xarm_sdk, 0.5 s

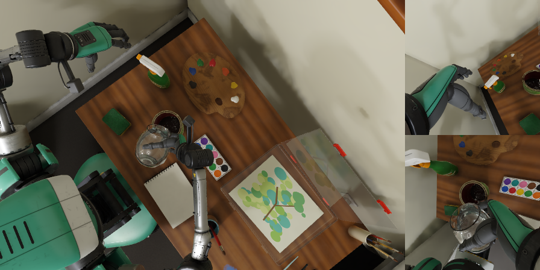R 482 33 976, -72 57 -39, 50 4 -87, 96, tips 16 -8 124, 21 106 124, 4 109 124, -13 107 121, -28 99 105. L 535 266 1174, 0 0 -100, -100 0 0, 96, tips 15 12 123, 21 -106 124, 4 -106 125, -13 -107 122, -28 -104 102. Camera 570 -90 1980, 5 5 -100, 80 -60 1
right.set_servo_cartesian([482.0, 32.8, 975.8, -114.4, -18.2, 59.7])
right.set_gripper_position(850)
right.move_thumb(15.7, -8.3, 124.1)
right.move_index(20.8, 105.9, 123.9)
right.move_middle(3.5, 108.7, 124.5)
right.move_ring(-13.0, 107.3, 121.3)
right.move_little(-27.9, 98.8, 104.6)
left.set_servo_cartesian([535.4, 265.9, 1174.1, 179.9, 0.0, -90.0])
left.set_gripper_position(850)
left.move_thumb(15.1, 12.0, 123.1)
left.move_index(21.1, -105.7, 124.2)
left.move_middle(4.0, -106.2, 125.3)
left.move_ring(-12.5, -106.9, 121.5)
left.move_little(-28.1, -104.4, 102.2)

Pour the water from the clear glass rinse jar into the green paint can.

right.set_servo_cartesian([481.9, 35.3, 977.8, -112.5, -15.1, 57.6])
right.set_gripper_position(759)
right.move_thumb(16.8, 38.5, 125.0)
right.move_index(20.1, 79.1, 129.2)
right.move_middle(4.3, 92.3, 126.6)
right.move_ring(-12.0, 102.2, 122.7)
left.set_servo_cartesian([534.5, 265.8, 1174.6, 180.0, 0.0, -90.0])
